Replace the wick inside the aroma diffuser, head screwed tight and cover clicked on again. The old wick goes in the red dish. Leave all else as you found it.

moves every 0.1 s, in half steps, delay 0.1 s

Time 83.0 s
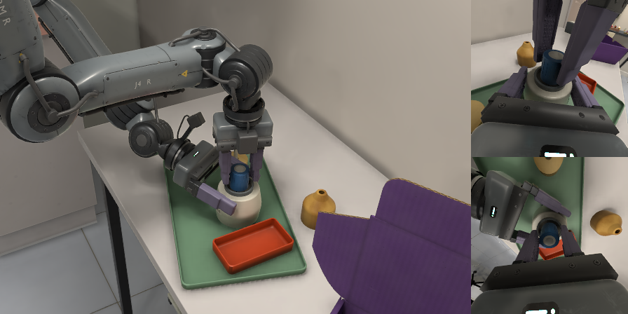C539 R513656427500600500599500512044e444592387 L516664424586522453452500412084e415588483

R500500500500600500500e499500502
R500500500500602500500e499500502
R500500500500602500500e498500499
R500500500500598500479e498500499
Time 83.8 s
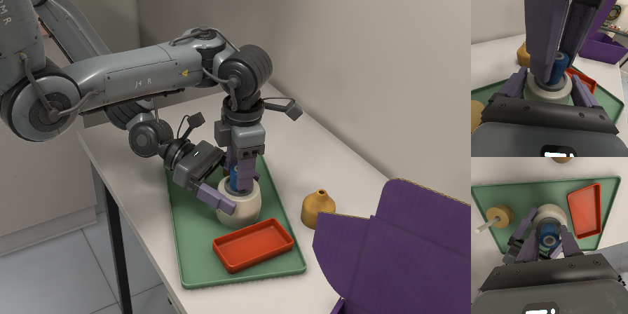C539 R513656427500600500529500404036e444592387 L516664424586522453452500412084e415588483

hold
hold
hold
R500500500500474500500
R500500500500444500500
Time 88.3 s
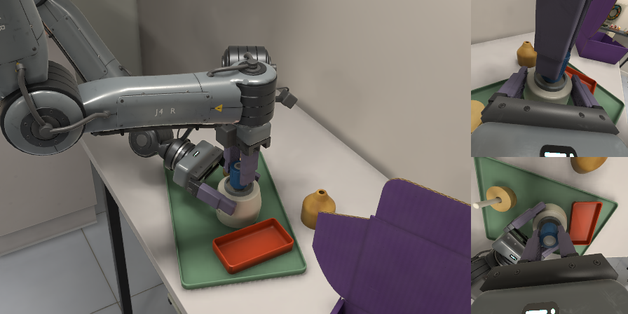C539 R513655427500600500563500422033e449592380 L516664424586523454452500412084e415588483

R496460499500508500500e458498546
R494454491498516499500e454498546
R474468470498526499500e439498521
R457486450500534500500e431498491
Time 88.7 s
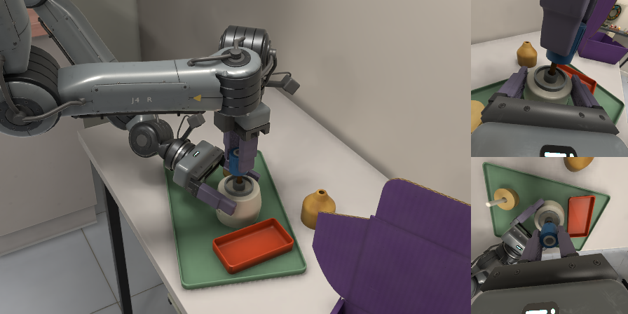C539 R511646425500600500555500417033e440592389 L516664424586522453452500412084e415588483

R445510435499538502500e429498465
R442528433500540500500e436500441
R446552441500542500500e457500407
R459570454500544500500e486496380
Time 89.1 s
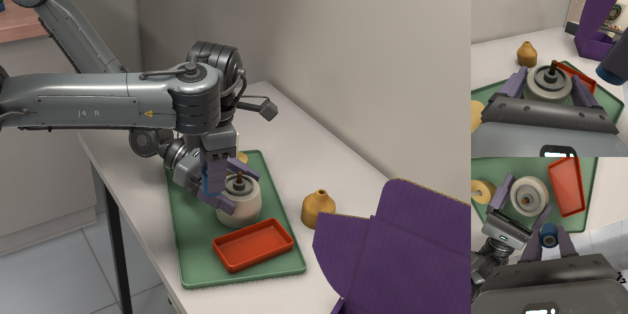C539 R499649412500600500528500404033e424591383 L516664425586522453452500412084e415588483

R474582470500538500500
R484586481500526500500
R492574490500514500500
R498556496
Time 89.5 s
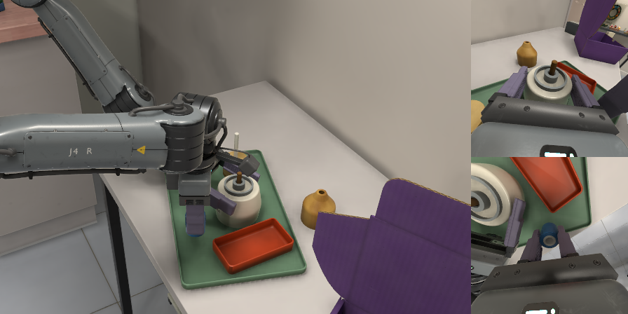C539 R494667405500600499504499400033e427590357 L516664424586523454452500412084e415588483

R500536500
R501520498501500498515
R500510500
hold
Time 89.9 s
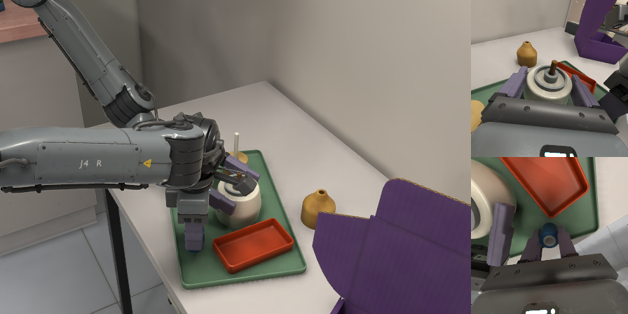C539 R494675405500600500502500400033e433589351 L516664424586523453452500412084e415588483

hold
hold
hold
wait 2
R500488500
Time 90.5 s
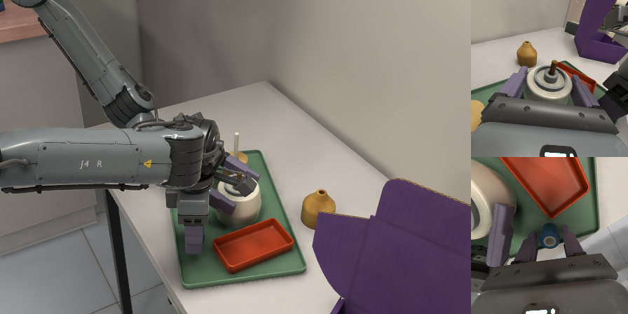C539 R494675405500600500502500400048e433589351 L516664424586523453452500412084e415588483

R500478500
R501484503e502500504
R501494503e527498489
Re543494476
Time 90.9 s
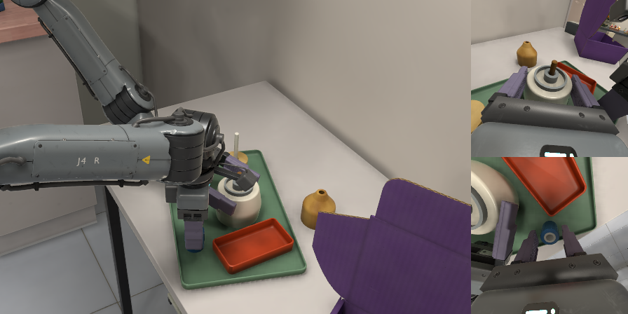C539 R494672405500600500502500400048e432589351 L516664424586522453452500412084e415588483

Re548490473
Re552488475
Re553486476
Re555484477
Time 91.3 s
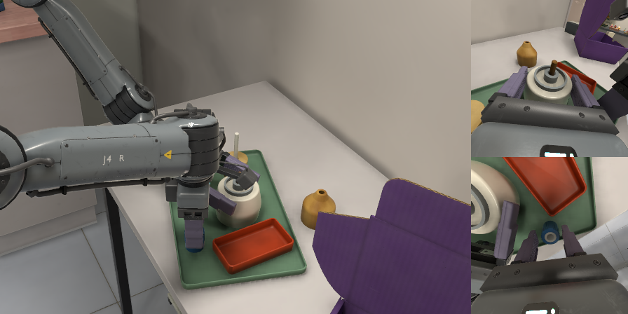C539 R494672405501600500502500400048e443587345 L516664424586522453452500412084e415588483

R500500500502500501500e556482478
Re558480479
Re559478482
Re559476485
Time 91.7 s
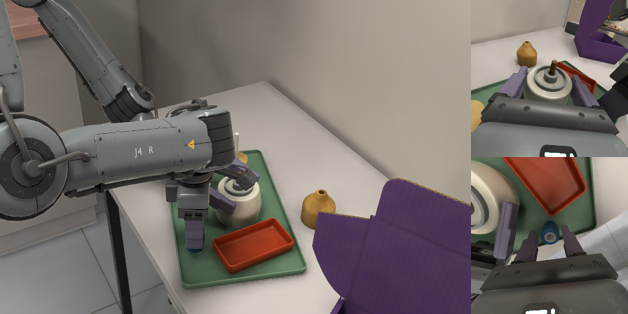C539 R494672405500600500502500400048e455582340 L516664424586523453452500412084e415588483

Re560474488
Re559472492
Re557470496
R499500502e557470498
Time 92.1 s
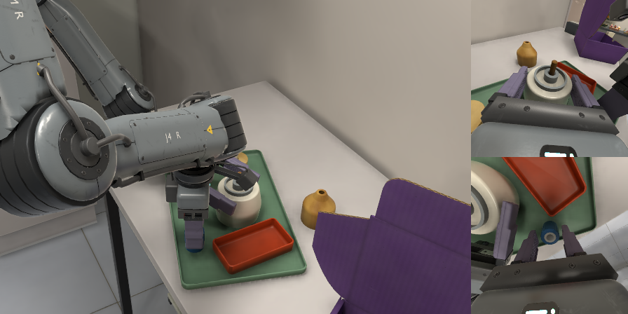C539 R494672405500600500502500400048e468577337 L516664424586523453452500412084e415588483

Re557468503
Re557468506
Re556466510
R500498500499500502480e552466512
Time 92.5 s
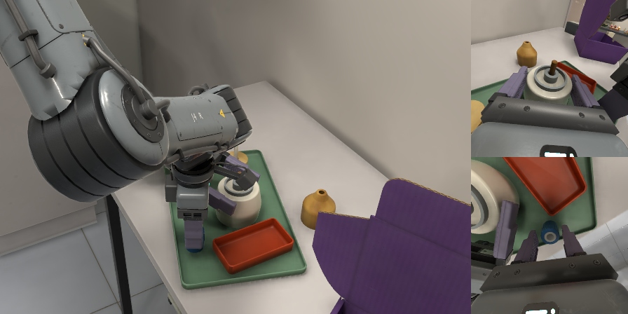C539 R494672405501600500502500400048e484568337 L516664424586522453452500412084e415588483

R502470501e540468501
R502436501502504501500e522472486
R505416506505516506500e514472480
R512410518508530513500e521468488
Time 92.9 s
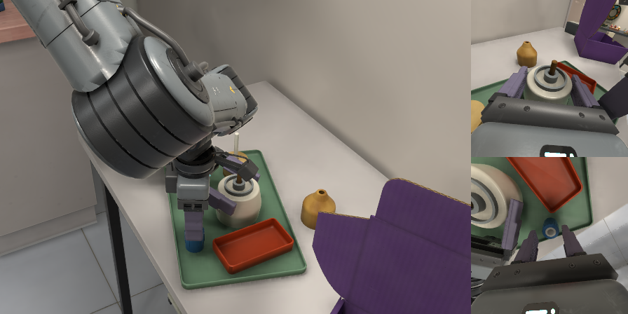C539 R494665405500600501501501400043e489562337 L516664424586522453452500412084e415588483

R525416534511544520500e528472502
R538428551512554525500
R549450563509554526500
R556474570507550525500e541490550
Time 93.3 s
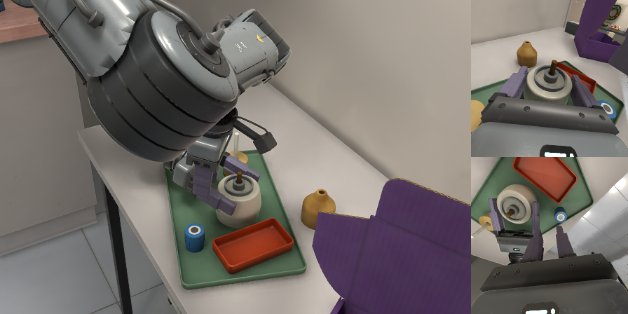C539 R499646413488599510469506405028e494557336 L516664424586522453452500412084e415588483

R551500567506544523500e536494554
R541524550504540522500e517510549
R523544530503526514500
R511554512501512506500
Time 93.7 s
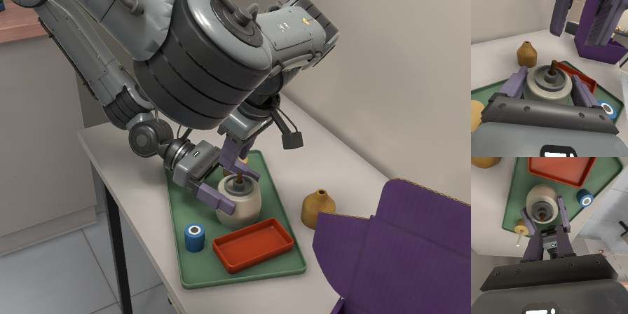C539 R510646426476595521438501422028e501557347 L516664424586522453452500412084e415588483

R502548504
R500532500500500500478
R501516498
R500504500501500498500
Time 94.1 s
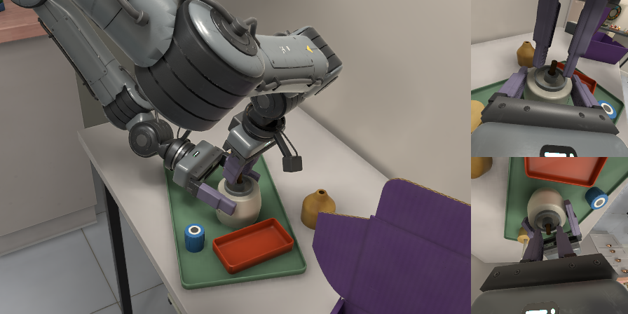C539 R511655428474594522434499425028e500561352 L516664424586522453452500412084e415588483

R500500500
hold
hold
hold
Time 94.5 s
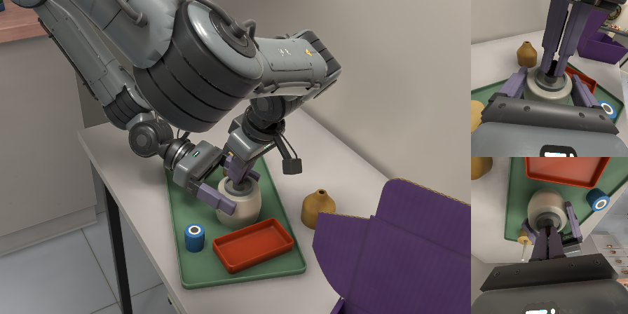C539 R511656428475594523434500425007e500561352 L516664424586522453452500412084e415588483

hold
R500488500
R500472500
R500448500
R500430500
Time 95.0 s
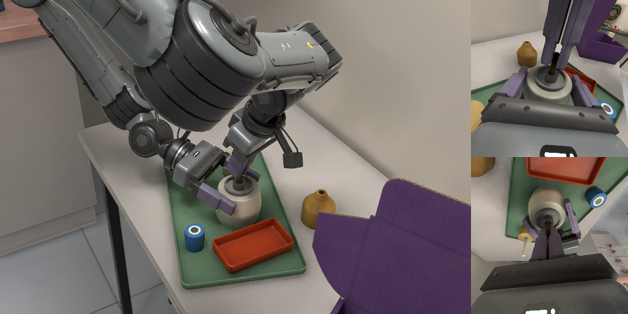C539 R511652428475594523434500425007e500560351 L516664424586522453452500412084e415588483

R502422501e518464481
R501426498501498498500e525452481
R503448492505488486500e512462469
R502476487509476470500e490480454
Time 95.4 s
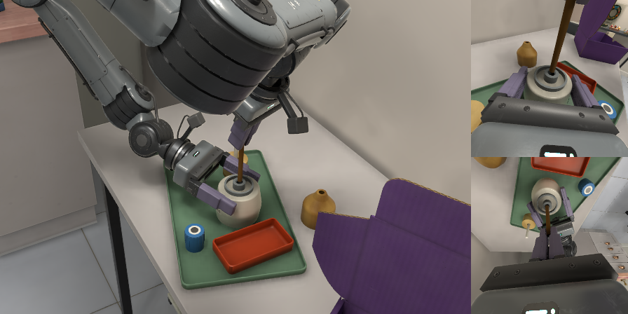C539 R512635428477594523435503424007e504552346 L516664424586522453452500412084e415588483

R502502477513464453500e466498437
R506520470514458441500e444508422
R505534462509456441500e432510419
R504542456506458443500e425506421
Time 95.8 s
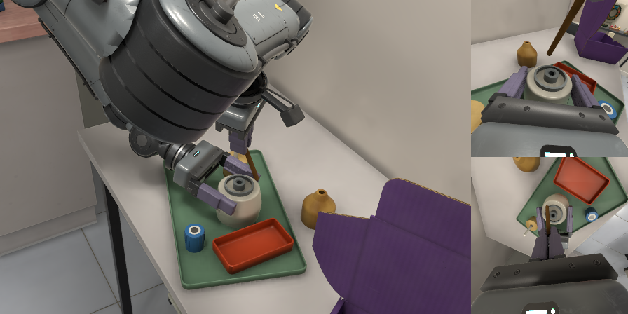C539 R512637422505595529465529411007e497550333 L516664424586522453452500412084e415588483

R501546452502462445500e425502429
R501550450498466447500e432502443
R501550452495470448500e443506460
R503548453492470445500
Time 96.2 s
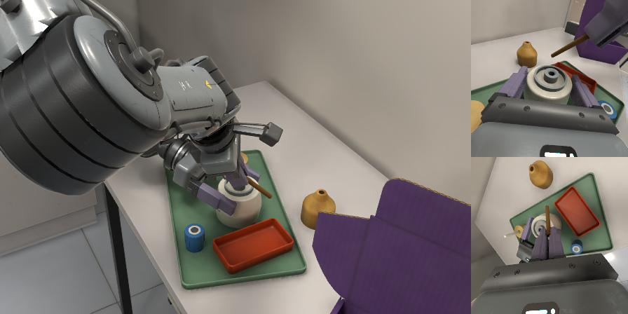C539 R513647412534588535505535406007e482551318 L516664424586522454452500412084e415588483

R504544456491470443500
R505544462488470440500
R504542469483470437500
R504536476482476446500
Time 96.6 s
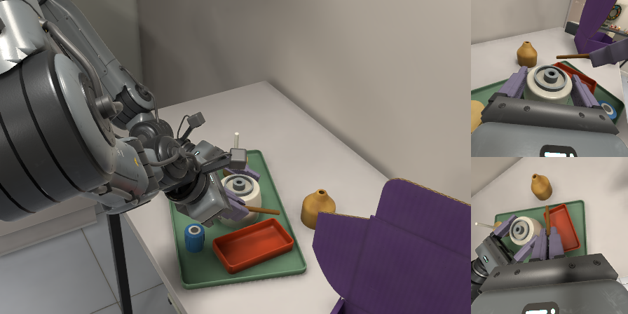C539 R513657403559571539538517409007e473557317 L516664424586522454452500412084e415588483

R500528486488486465500
R502520494495494482500
hold
R500502500498500499500
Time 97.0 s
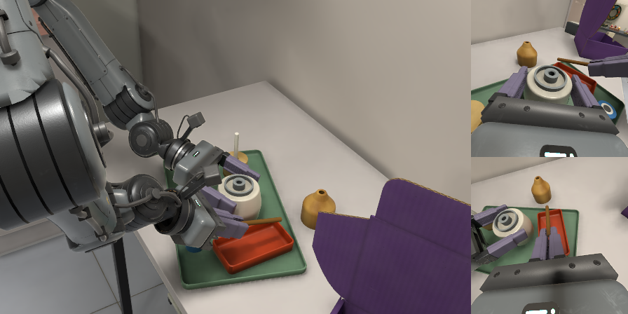C539 R514662400570559540549501413007e470565323 L516664424586522454452500412084e415588483

hold
hold
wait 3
R500512500
R500526500
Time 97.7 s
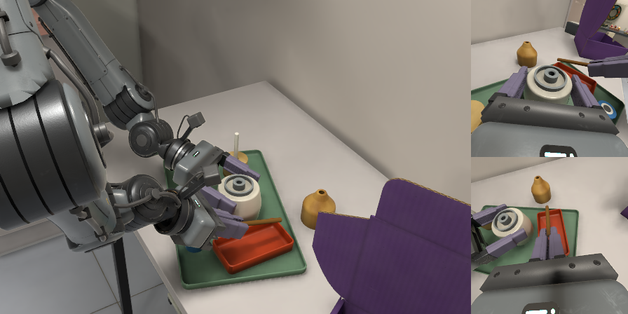C539 R514662401570559540549500413007e470565323 L516664424586522454452500412084e415588483

R500538500
R501540498
R499532502
R500522500500500500511
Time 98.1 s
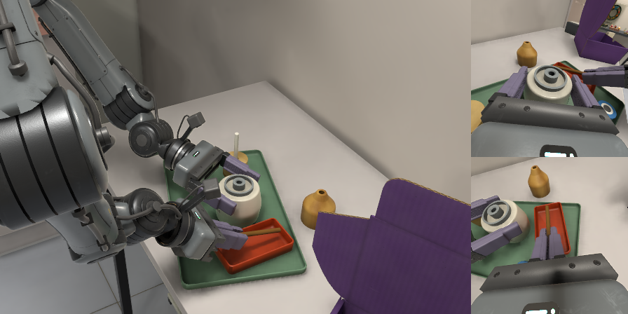C539 R514669401570559540549500413007e469569327 L516664424586522454452500412084e415588483

R500512500
hold
hold
hold
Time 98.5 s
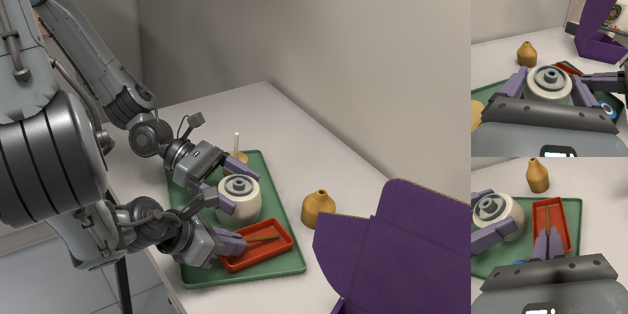C539 R514672401570559540549500413014e468571329 L516664424586522454452500412084e415588483

hold
hold
hold
R500486500
R500476500
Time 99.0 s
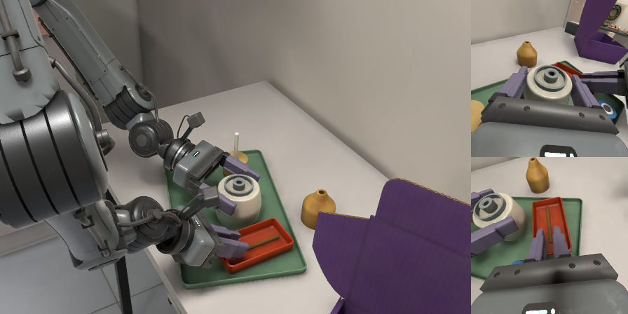C539 R514672401570559540549500413018e468571329 L516664424586522453452500412084e415588483

R500484500e490494486
Re470504487
Re458510488
Re456508489
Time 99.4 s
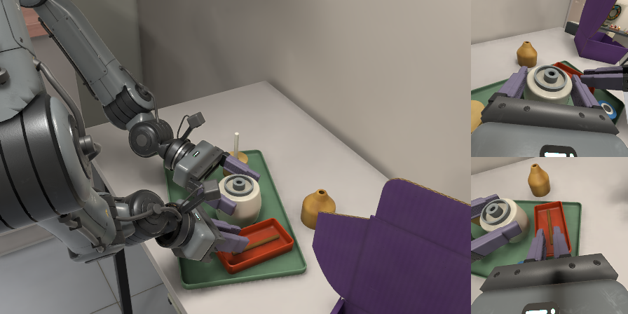C539 R514669401570559540549500413018e466570326 L516664424586522453452500412084e415588483

R500498500e457508492
Re456508494
Re456510496
Re458510498
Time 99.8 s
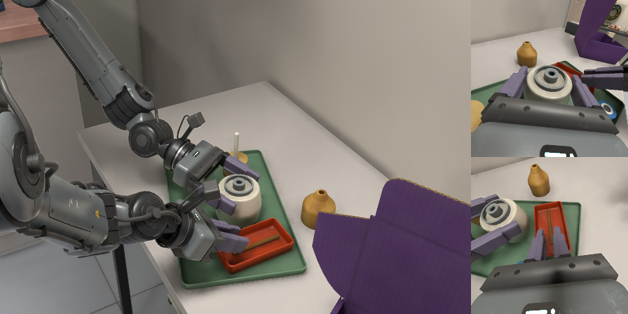C539 R514669401570559540549500413018e456572324 L516664424586522454452500412084e415588483

Re458510500
R501484503499500502513e467500492
R500450507498502506500
R501428520499506516500
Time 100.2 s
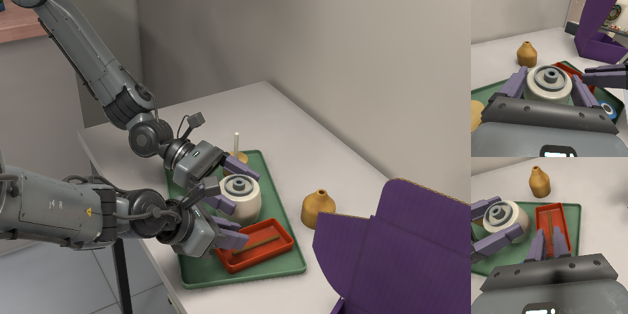C539 R514666401570560539549500413018e447573323 L516664424586522454452500412084e415588483

R499430543497512532500
R496440565495514543500
R497450578492516543500
R497462585490516542500
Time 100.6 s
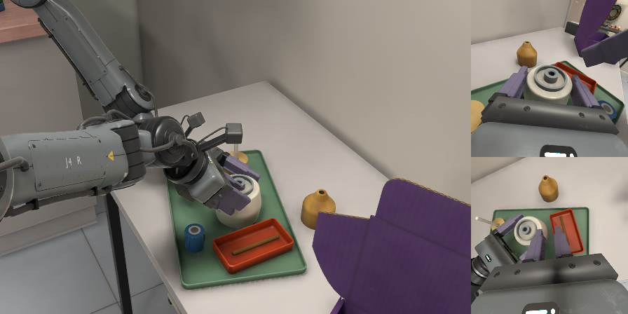C539 R513652412555577531539509409029e450569319 L516664424586522454452500412084e415588483

R497470593491516538500
R498474591490516535500
R496480590490514532500e463582655
R497484588488514531500e448570680
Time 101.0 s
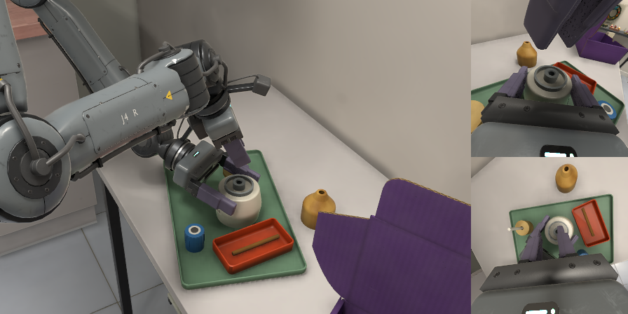C539 R513645432535591520525511404031e455581337 L516664424586522454452500412084e415588483

R494490589487516532500
R494496586486518534500
R494508576483520535500
R494520561486518531500
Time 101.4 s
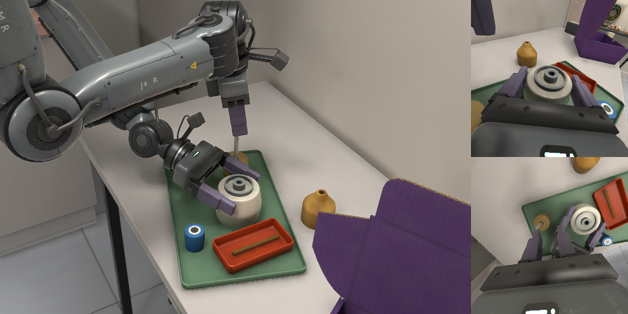C539 R512643451512599507510506401031e447592377 L516664424586522453452500412084e415588483

R497524537491510520500
R498522513
R501512503
R500504500500500500500
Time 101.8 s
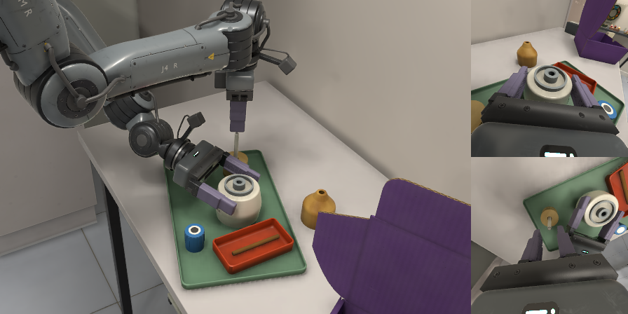C539 R511648458500600500503500400031e452590392 L516664425586522453452500412084e415588483

hold
hold
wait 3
R500508500
R500518500
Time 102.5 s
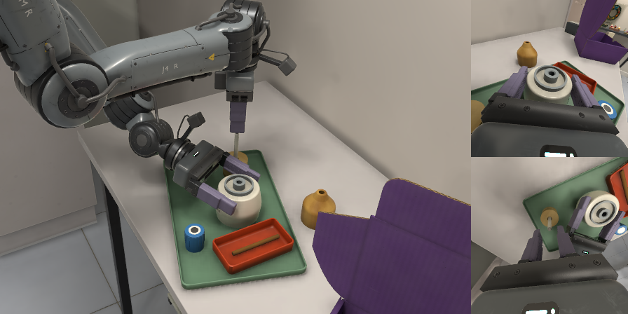C539 R511648458500600500503500400031e452590392 L516664425586522453452500412084e415588483

R502528501
R502536501
R502530501
R500522500
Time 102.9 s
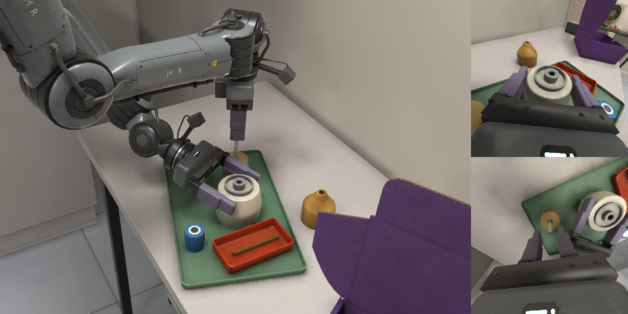C539 R511654458500600500503500400031e455589391 L516664425586522454452500412084e415588483

hold
hold
R500500500
R498502499500502500475
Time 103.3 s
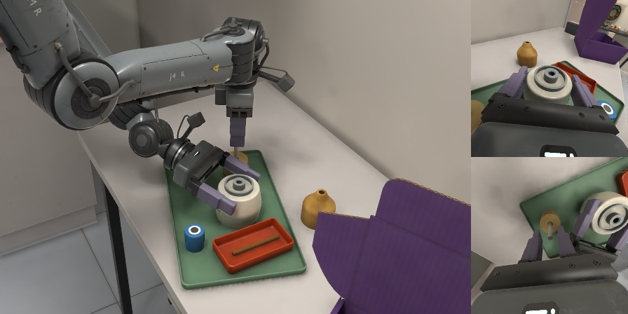C539 R511657458500600500503500400031e456589390 L516664425586522454452500412084e415588483

hold
R500500500
hold
hold
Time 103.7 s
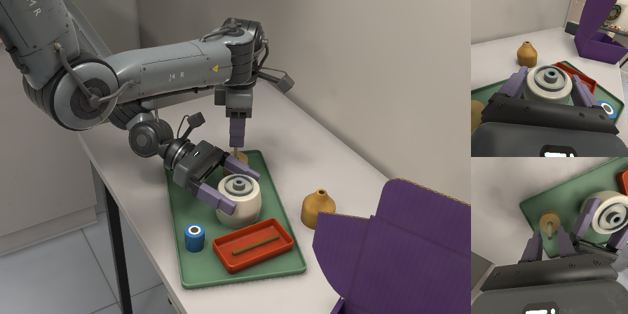C539 R511657458500600500502500400026e456589390 L516664425586522454452500412084e415588483

hold
hold
hold
R500500500500500500497
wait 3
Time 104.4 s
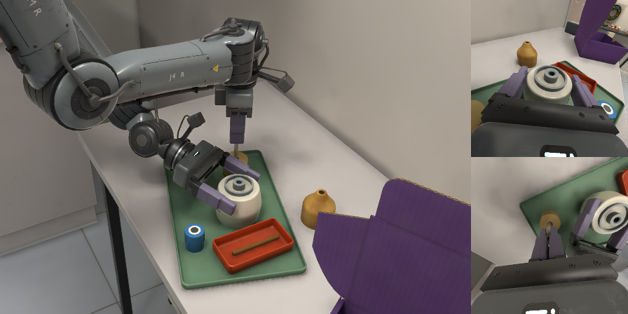C539 R511657458500600500502500400008e456589390 L516664424586522454452500412084e415588483

hold
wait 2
R500484500
R500468500
R500446500
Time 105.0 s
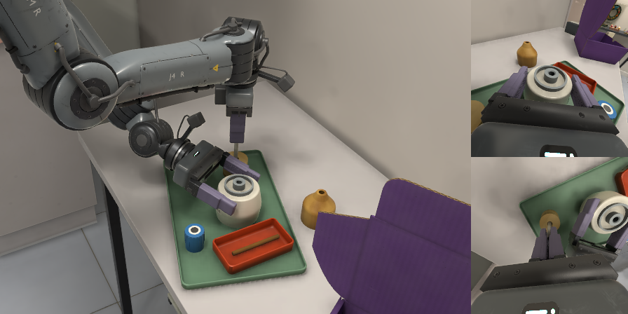C539 R511656458500600500502500400007e455589391 L516664424586522454452500412084e415588483

R499426494
R500420478500510500500
R503430453498522499500
R504452425497526501500
